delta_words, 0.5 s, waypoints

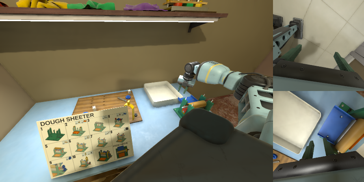R 367 436 596, -1 100 9, 84 5 -53, 31. L -256 1026 -285, 1 100 0, -83 1 -55, 110. Base. Camera 1443, 0 59 81, 100 0 0

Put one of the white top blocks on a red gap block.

R left 1 down 1 away 1 tipaway 0 L right 0 B548485654
